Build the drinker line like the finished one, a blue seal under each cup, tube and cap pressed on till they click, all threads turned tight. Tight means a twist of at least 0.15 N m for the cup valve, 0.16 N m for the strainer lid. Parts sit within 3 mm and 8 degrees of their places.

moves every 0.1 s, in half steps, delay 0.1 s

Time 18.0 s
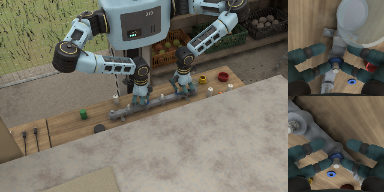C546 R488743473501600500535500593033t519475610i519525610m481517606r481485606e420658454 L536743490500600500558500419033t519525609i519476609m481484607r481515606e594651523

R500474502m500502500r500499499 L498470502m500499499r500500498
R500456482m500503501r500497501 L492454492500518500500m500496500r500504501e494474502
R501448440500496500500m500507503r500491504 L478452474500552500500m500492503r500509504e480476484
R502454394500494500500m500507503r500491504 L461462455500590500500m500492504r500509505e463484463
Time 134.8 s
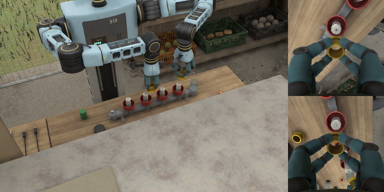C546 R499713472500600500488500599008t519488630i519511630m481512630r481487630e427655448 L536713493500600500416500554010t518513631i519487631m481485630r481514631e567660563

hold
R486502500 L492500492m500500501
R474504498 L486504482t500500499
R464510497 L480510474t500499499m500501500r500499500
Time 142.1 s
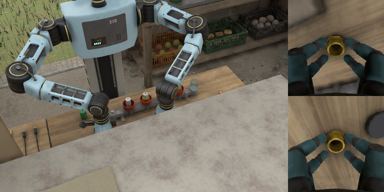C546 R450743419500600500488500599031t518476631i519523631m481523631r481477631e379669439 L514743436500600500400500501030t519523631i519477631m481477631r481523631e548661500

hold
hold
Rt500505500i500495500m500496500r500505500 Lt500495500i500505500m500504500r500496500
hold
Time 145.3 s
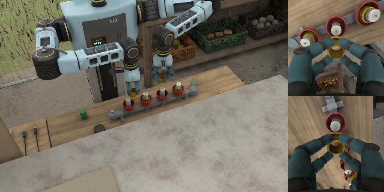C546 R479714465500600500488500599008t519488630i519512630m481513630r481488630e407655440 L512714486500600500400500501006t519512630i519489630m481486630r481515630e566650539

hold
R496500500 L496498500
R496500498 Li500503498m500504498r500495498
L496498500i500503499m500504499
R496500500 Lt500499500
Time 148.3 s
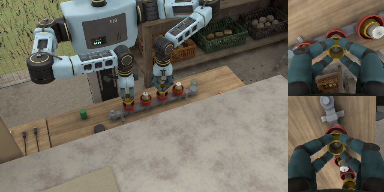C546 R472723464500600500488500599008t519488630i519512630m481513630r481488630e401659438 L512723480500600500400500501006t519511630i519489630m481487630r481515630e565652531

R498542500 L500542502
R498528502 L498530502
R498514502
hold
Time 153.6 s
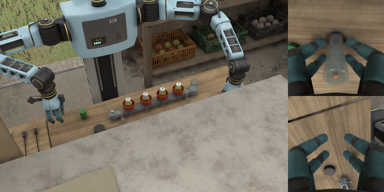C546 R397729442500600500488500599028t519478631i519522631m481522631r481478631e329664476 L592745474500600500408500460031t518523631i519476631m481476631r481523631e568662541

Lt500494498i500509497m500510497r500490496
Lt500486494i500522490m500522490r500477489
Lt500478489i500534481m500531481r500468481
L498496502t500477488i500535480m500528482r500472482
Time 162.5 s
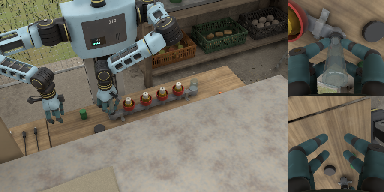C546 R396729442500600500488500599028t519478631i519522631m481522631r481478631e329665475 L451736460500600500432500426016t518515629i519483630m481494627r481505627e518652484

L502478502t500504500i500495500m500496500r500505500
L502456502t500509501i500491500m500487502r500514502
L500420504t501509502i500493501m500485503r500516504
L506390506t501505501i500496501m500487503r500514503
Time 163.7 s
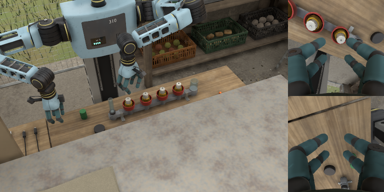C546 R397729442500600500488500599028t519478631i519522631m481522631r481478631e329665476 L483710468499600499432499426035t519525631i519474631m481474631r481525631e550641509

L657512547
L657516547
L657518547e556542639
L655522547
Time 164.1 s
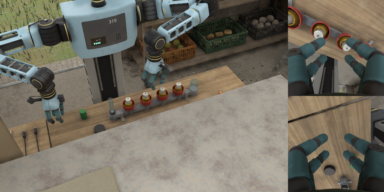C546 R397729442500600500488500599028t519478631i519522631m481522631r481478631e328665476 L509712475499600499432499426035t519525631i519474631m481474631r481526631e565648533

L653524547
L653526547
L653530547
L653534547
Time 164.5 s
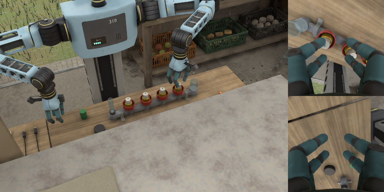C546 R397729442500600500488500599028t519478631i519522631m481522631r481478631e329665476 L536715482499600499432499426035t519525631i519474631m481474631r481526631e568657555

L653540545
L651544545
L645552544
L635560542
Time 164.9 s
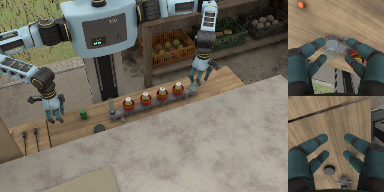C546 R397729442500600500488500599028t519478631i519522631m481522631r481478631e329665476 L562722489498600500432499426035t519525631i519474631m481474631r481526631e566663567

L611566536
L582568527
L548558517
L522546510
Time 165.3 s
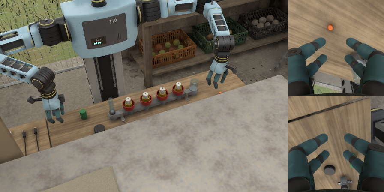C546 R397729442500600500488500599028t519478631i519522631m481522631r481478631e329665476 L580733494499600500432499426035t519525631i519474631m481474631r481526631e566665568

L506526506
hold
L500502502
L500500502
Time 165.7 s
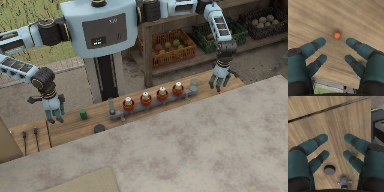C546 R397729442500600500488500599028t519478631i519522631m481522631r481478631e329665476 L582738495500600500432500426035t519525631i519474631m481474631r481526631e566665568

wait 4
L496500500
hold
hold
hold
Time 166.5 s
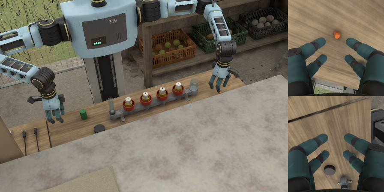C546 R397729442500600500488500599028t519478631i519522631m481522631r481478631e329665476 L582738495500600500432500426035t519525631i519474631m481474631r481526631e566665568

L498508502
L496518500
L496532500
L496538500
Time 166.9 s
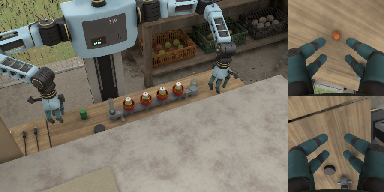C546 R397729442500600500488500599028t519478631i519522631m481522631r481478631e329665476 L581741495500600500432500426035t519525631i519474631m481474631r481526631e566665567

L498534500
L498526502
hold
hold
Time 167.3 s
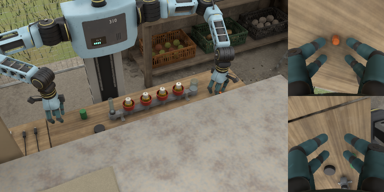C546 R397729442500600500488500599028t519478631i519522631m481522631r481478631e329665476 L581746495500600500432500426035t519525631i519474631m481474631r481526631e567665565

hold
hold
Lt500496500i500505500m500505500r500496500
hold
Li500505500r500496500
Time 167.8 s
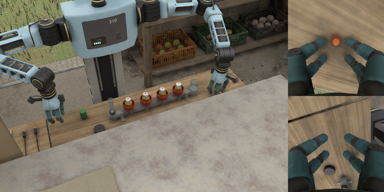C546 R397729442500600500488500599028t519478631i519522631m481522631r481478631e329665476 L581746495500600500432500426030t519523631i519477631m481477631r481523631e567665565

Lt500496500i500505500m500505500r500496500
Li500505500m500504500r500496500
Lt500496500i500505500m500504500r500496500
Lt500496500i500505500m500504500r500496500
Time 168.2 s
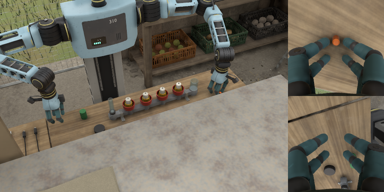C546 R397729442500600500488500599028t519478631i519522631m481522631r481478631e329665476 L581746495500600500432500426020t519519631i519482631m481482631r481519631e567665565

Li500505500m500504500r500496500
Lt500496500i500505500m500504500r500496500
Lt500496500i500505500m500504500r500496500
Li500505500m500504500r500496500
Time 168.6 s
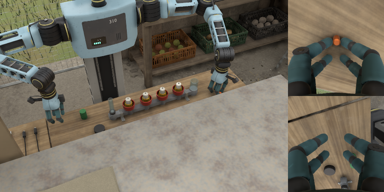C546 R397729442500600500488500599028t519478631i519522631m481522631r481478631e329665476 L581746495500600500432500426011t519514631i519487631m481486631r481514631e567665565

Lt500501500i500499500m500504500r500496500
Li500499499m500504500r500496500
Lm500504500r500496500
Lm500504500r500496500
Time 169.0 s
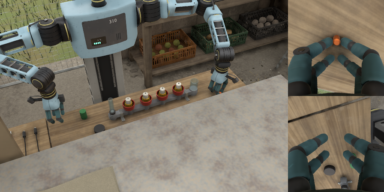C546 R397729442500600500488500599028t519478631i519522631m481522631r481478631e329665476 L581746495500600500432500426012t519515631i519487631m481491631r481510631e567665565

Lm500499500r500496500
Lr500496500
Lt500499499i500502499m500502499r500499499
Lt500495499i500507498m500509497r500494497
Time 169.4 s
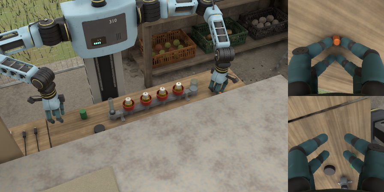C546 R397729442500600500488500599028t519478631i519522631m481522631r481478631e329665476 L581746495500600500432500426012t519515631i519487631m481491631r481506631e567665565

Lt500496500i500504500m500504500r500498500
Lt500501500i500499500m500499500r500501500
Lt500498499i500505498m500504498r500495498
Lt500494497i500511495m500510495r500489495
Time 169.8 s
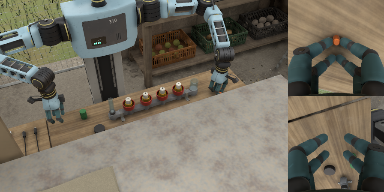C546 R397729442500600500488500599028t519478631i519522631m481522631r481478631e329665476 L581746495500600500432500426011t519514631i519488631m481492631r481506630e567665565

Lt500492496i500514494m500513493r500487493
L500490502t500492497i500512495r500488494
L498472502i500512495m500513494r500488494
L490442498
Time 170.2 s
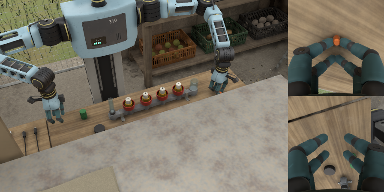C546 R397729442500600500488500599028t519478631i519522631m481522631r481478631e329665476 L581745495500600500432500426008t519513630i519489630m481494630r481505630e567665566

L472408494
L442394487
L408398478
L377414470
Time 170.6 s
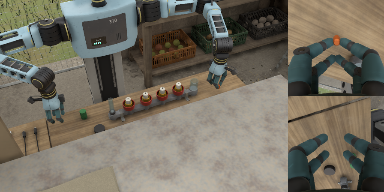C546 R397729442500600500488500599028t519478631i519522631m481522631r481478631e329665475 L573729493500600499432500426008t519513630i519489630m481494630r481505630e566664569

L361432466
L351448465e511474448
L347458465e511466428
L345464465e508456410
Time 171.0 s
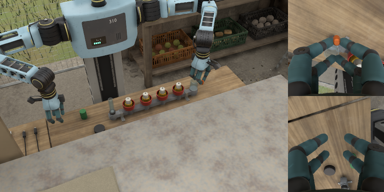C546 R397729442500600500488500599028t519478631i519522631m481522631r481478631e329664475 L549718486501600500432500426008t519513630i519489630m481494630r481505630e568661561

L343472465
L343476465
L341480463
L341482465
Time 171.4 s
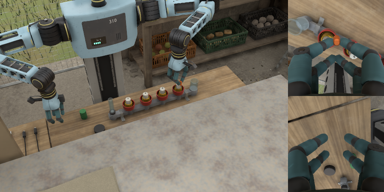C546 R397729442500600500488500599028t519478631i519522631m481522631r481478631e329665475 L522714480501600500432501426008t519513630i519489630m481494630r481505630e567653541

L341486463e452452357
L341488465
L339490463
L339492465
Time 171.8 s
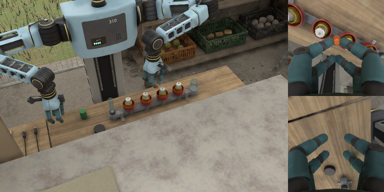C546 R397729442500600500488500599028t519478631i519522631m481522631r481478631e329665475 L495711473501600500432501426008t519513630i519489630m481494630r481505630e557645516

L339494465
L341496465
L343498465e372490402
L355498468
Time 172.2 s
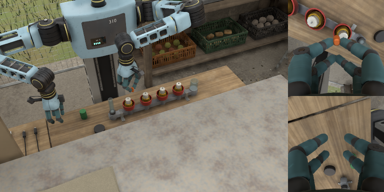C546 R397729442500600500488500599028t519478631i519522631m481522631r481478631e329665476 L468711467501600501432501426008t519513630i519489630m481494630r481505630e537642496

L376498474
L406500482
L436502489
L462502495
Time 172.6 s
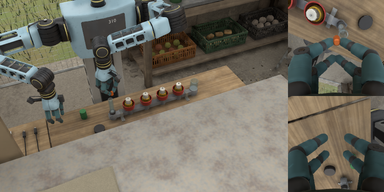C546 R396729442500600500488500599028t519478631i519522631m481522631r481478631e329665475 L450711463501600501432501426008t519513630i519489630m481494630r481505630e521642488

L482502498
hold
hold
hold
hold
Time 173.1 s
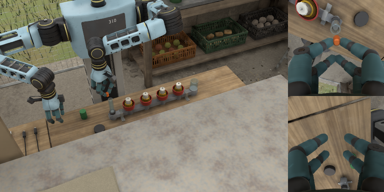C546 R396729442500600500488500599028t519478631i519522631m481522631r481478631e329665475 L448711462500600500432500426008t519513630i519489630m481494630r481505630e519643487

hold
hold
L504498504
hold
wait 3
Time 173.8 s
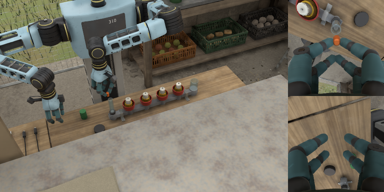C546 R397729442500600500488500599028t519478631i519522631m481522631r481478631e329665476 L448711462500600500432500426008t519513630i519489630m481494630r481505630e519643487

L504502500
L510504496
L514506492
L516508492
L514508494
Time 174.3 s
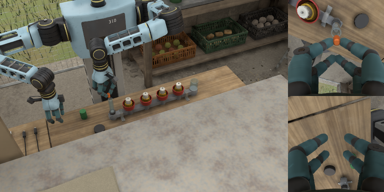C546 R397729442500600500488500599028t519478631i519522631m481522631r481478631e329665475 L450712461500600500432500426008t519513630i519489630m481494630r481505630e521643487

hold
L506504500
L502506500
L502510502
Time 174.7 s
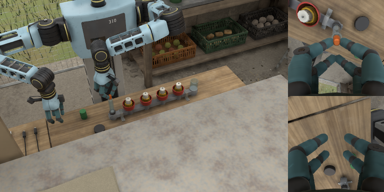C546 R396729442500600500488500599028t519478631i519522631m481522631r481478631e329665476 L451713460500600500432500426008t519513630i519489630m481494630r481505630e521644487

L500512502
L502512502
L502510502
L502506504
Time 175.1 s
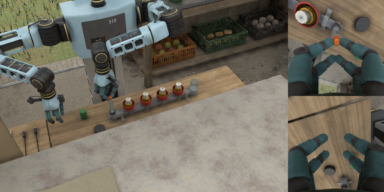C546 R396729442500600500488500599028t519478631i519522631m481522631r481478631e329665476 L451715460500600500432500426008t519513630i519489630m481494630r481505630e521645487

hold
hold
hold
Lt500497499i500506497m500506497r500494497
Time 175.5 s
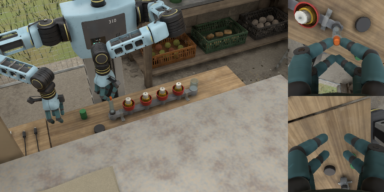C546 R397729442500600500488500599028t519478631i519522631m481522631r481478631e329665475 L451716460500600500432500426008t519513630i519489630m481494630r481505630e521645487

L500498502t500499500i500499500m500499500r500499500
Lt500502500i500498500m500498500r500502500
L502494502t500504500i500496500m500496500r500504500
L508482504t500512500i500490500m500486500r500516500
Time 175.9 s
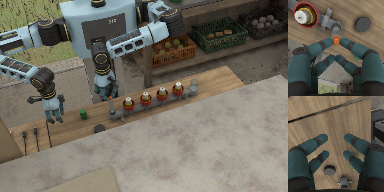C546 R396729442500600500488500599028t519478631i519522631m481522631r481478631e329665475 L451715460500600500432500426013t519515630i519486630m481491630r481507630e521645487

L520470506t500514501i500486501m500482501r500519501
L558470513t500509501r500517501
L602478520m500491500
L638492528
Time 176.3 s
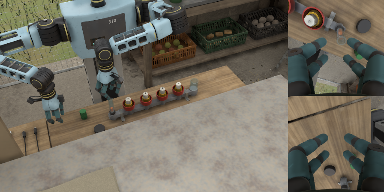C546 R396729442500600500488500599028t519478631i519522631m481522631r481478631e329665476 L459711461500600500432500426038t519528631i519474631m481474631r481525631e529643491

L655502531
L659510531e614508594
L659514531
L659518531
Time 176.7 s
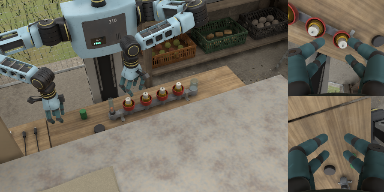C546 R397729442500600500488500599028t519478631i519522631m481522631r481478631e329664476 L486712466499600499432499426039t519528631i519473631m481473631r481527631e550644507

L659520533
L659522533
L659522531
L659524531
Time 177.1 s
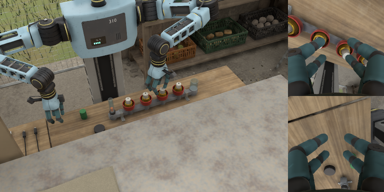C546 R397729442500600500488500599028t519478631i519522631m481522631r481478631e328664476 L513715471499600500432499426039t519528631i519473631m481473631r481527631e564650528

L659524531e530530614
L659526531
L659526531
L659530531
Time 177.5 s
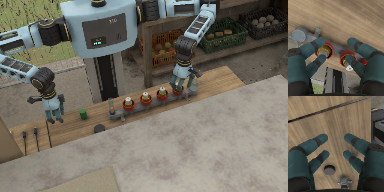C546 R397729442500600500488500599028t519478631i519522631m481522631r481478631e328665476 L540720475499600500432499426039t519528631i519473631m481473631r481527631e568656547

L659530531
L659532531
L659532531500500496500
L657534531
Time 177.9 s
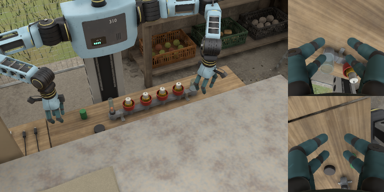C546 R397729442500600500488500599028t519478631i519522631m481522631r481478631e329665476 L567725480499600500432499426039t519528631i519473631m481473631r481527631e568661556

L657536531
L653538531e500502488
L647540529e502498474
L628538526
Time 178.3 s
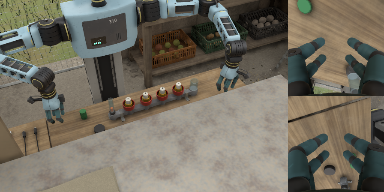C546 R397729442500600500488500599028t519478631i519522631m481522631r481478631e329664476 L594732485499600500432499426039t519528631i519473631m481473631r481527631e568661555

L606536520
L572532515
L544526509
L522516506
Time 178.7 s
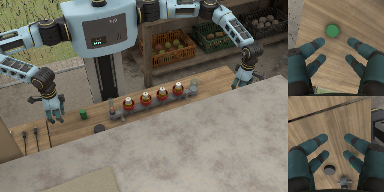C546 R397729442500600500488500599028t519478631i519522631m481522631r481478631e329665476 L608738487499600500432499426039t519528631i519473631m481473631r481527631e569662550

hold
hold
hold
hold
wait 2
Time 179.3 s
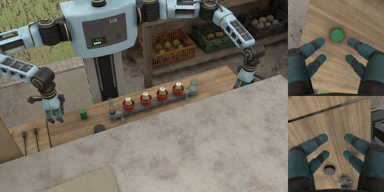C546 R397729442500600500488500599028t519478631i519522631m481522631r481478631e329665476 L610739488500600500432500426039t519528631i519473631m481473631r481527631e569663549

L496498500
hold
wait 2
L496508502
L496520502
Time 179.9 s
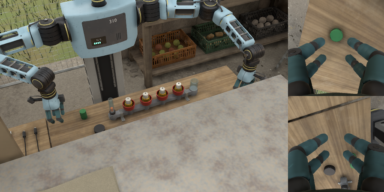C546 R397729442500600500488500599028t519478631i519522631m481522631r481478631e329665476 L609739487500600500432500426039t519528631i519473631m481473631r481527631e569663549

L496534502
L498542502
L498538502
L498526502
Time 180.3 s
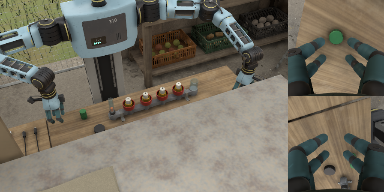C546 R397729442500600500488500599028t519478631i519522631m481522631r481478631e329665476 L609745488500600500432500426039t519528631i519473631m481473631r481527631e569664547

L498512500
hold
hold
hold
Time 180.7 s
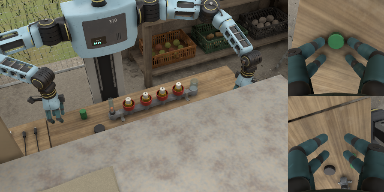C546 R397729442500600500488500599028t519478631i519522631m481522631r481478631e329665476 L609748487500600500432500426039t519528631i519473631m481473631r481527631e568665547

Lt500488500i500512500m500512500r500488500
hold
Lt500489500i500511500m500511500r500489500
Lt500496498i500509497m500507498r500493497
L498500502t500488494i500522490m500516492r500484492
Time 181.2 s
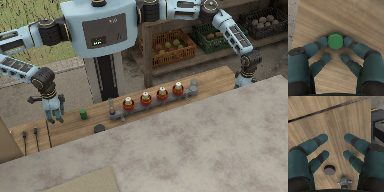C546 R397729442500600500488500599028t519478631i519522631m481522631r481478631e329665476 L609747487500600500432500426025t519519632i519478632m481484631r481516631e568665547

Lt500481490i500532483m500524486r500475485
L498490502t500480491r500479488
L498472502t500478491i500532484m500516491r500483491
L480450498
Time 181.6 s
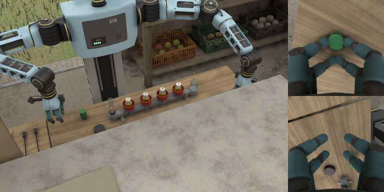C546 R397729442500600500488500599028t519478631i519522631m481522631r481478631e329665476 L609747487500600500432500426022t519519630i519481631m481494626r481505625e569665547

L446430493i500532483
L410422488
L380424482
L362436480
